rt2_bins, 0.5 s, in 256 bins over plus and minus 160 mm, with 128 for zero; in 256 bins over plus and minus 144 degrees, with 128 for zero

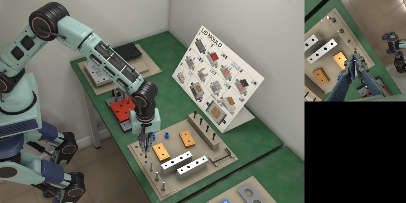R 464 -344 113, 1 0 -100, -99 17 -1, 3. Base. Camera 267 -964 1059, 23 64 -73, 95 -32 1

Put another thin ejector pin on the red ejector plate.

0 131 151 174 128 128 128 255 128 128 128
